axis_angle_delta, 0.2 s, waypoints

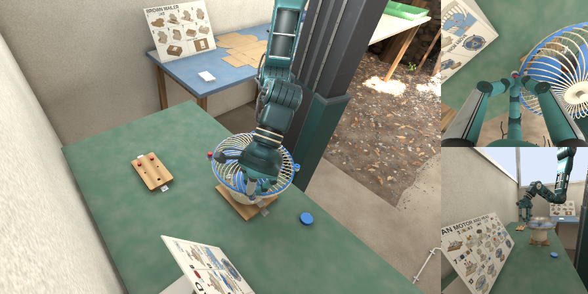R 290 297 981, 0 0 -100, -76 -65 0, 0, tips 0 -8 153, 7 4 153, -7 4 153. Base. Camera 531 593 1479, -31 -65 -69, -92 39 5

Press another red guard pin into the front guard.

position: -0.1 -0.2 -1.5; thumb: 0.0 0.6 -0.3; index: -0.6 -0.4 -0.3; middle: 0.7 -0.4 -0.3
base: 0.0 0.0 0.0
